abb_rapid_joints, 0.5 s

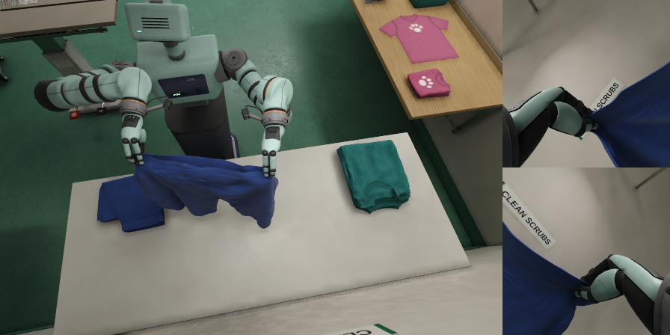R joints 125 52 -71 99 87 -113 111, 542 -75 603, 64 -14 -76, 76 -7 65, 0, tips 14 31 105, 19 41 105, 3 37 104. L joints 84 40 1 85 67 -102 39, 627 246 604, 64 -8 -76, -74 20 -64, 0, tips 15 -31 105, 19 -43 106, 4 -37 104. Torso joints 276. Base. Camera 823 171 1147, -37 6 -93, 16 99 0
T_ROB_R: MoveAbsJ [125.3,51.7,-70.5,98.7,86.7,-112.6,111.1], vmax, fine, tool0;
T_ROB_R: g_MoveTo 0.0;
T_ROB_R: Set_thumb [13.8,30.8,105.2];
T_ROB_R: Set_index [18.7,41.4,105.3];
T_ROB_R: Set_middle [3.4,36.7,104.4];
T_ROB_L: MoveAbsJ [83.9,40.1,0.9,85.2,67.0,-102.2,38.9], vmax, fine, tool0;
T_ROB_L: g_MoveTo 0.0;
T_ROB_L: Set_thumb [14.9,-30.9,104.8];
T_ROB_L: Set_index [18.5,-42.9,105.8];
T_ROB_L: Set_middle [3.8,-37.1,104.1];
Set_torso [276.1];
Set_base [0.0,0.0,0.0];

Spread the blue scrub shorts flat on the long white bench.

T_ROB_R: MoveAbsJ [125.3,51.7,-70.5,98.8,86.7,-112.7,111.1], vmax, fine, tool0;
T_ROB_R: Set_thumb [18.8,71.5,78.7];
T_ROB_R: Set_index [13.1,13.5,87.3];
T_ROB_R: Set_middle [5.3,25.3,96.6];
T_ROB_L: MoveAbsJ [83.9,40.2,1.0,85.3,67.0,-102.2,38.9], vmax, fine, tool0;
T_ROB_L: Set_thumb [18.6,-70.2,79.3];
T_ROB_L: Set_index [13.5,-14.3,87.5];
T_ROB_L: Set_middle [4.6,-25.7,96.2];
Set_base [0.0,0.1,0.0];
